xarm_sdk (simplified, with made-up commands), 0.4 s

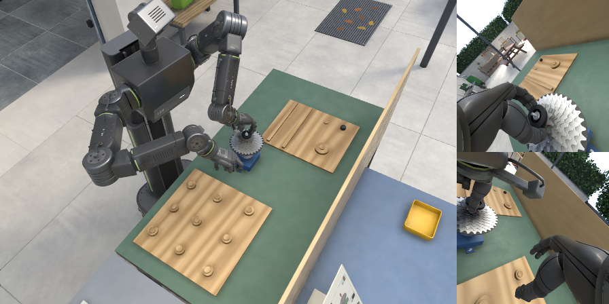R 513 -92 212, 0 0 -100, 76 65 0, 60, tips 12 3 105, 20 76 105, 5 76 105, -8 34 55, -18 33 50. L 438 95 177, 0 3 -100, -19 -98 -3, 41, tips 13 -12 105, 20 -66 105, 5 -66 105, -8 -34 55, -18 -33 50. Base. Camera 1067 -626 1259, -45 44 -78, 74 67 -4
right.set_servo_cartesian([513.1, -92.0, 211.8, -179.9, -0.2, 130.4])
right.set_gripper_position(629)
right.move_thumb(12.4, 3.5, 104.8)
right.move_index(20.2, 75.6, 105.4)
right.move_middle(5.1, 75.7, 104.9)
right.move_ring(-8.2, 34.3, 55.2)
right.move_little(-17.6, 33.0, 49.7)
left.set_servo_cartesian([438.2, 95.4, 176.5, -178.4, 0.3, -10.8])
left.set_gripper_position(429)
left.move_thumb(12.5, -12.3, 104.7)
left.move_index(19.7, -65.5, 105.1)
left.move_middle(5.3, -65.6, 105.4)
left.move_ring(-8.0, -33.8, 55.1)
left.move_little(-17.9, -32.8, 50.0)
base.move(0.0, 0.0, 0.0)

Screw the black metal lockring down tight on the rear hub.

right.set_servo_cartesian([513.1, -92.0, 211.8, -179.8, -0.2, 130.5])
right.set_gripper_position(625)
right.move_thumb(12.8, 4.0, 104.8)
right.move_index(20.1, 75.8, 105.4)
right.move_middle(5.1, 75.9, 104.9)
right.move_ring(-8.2, 34.4, 54.7)
right.move_little(-18.2, 33.4, 49.3)
left.set_servo_cartesian([437.7, 95.8, 176.9, -178.7, 0.2, -49.8])
left.set_gripper_position(221)
left.move_thumb(12.6, -15.2, 104.7)
left.move_index(20.0, -64.6, 105.1)
left.move_middle(5.3, -62.7, 105.6)
left.move_ring(-8.1, -33.4, 54.5)
left.move_little(-17.9, -32.9, 49.4)
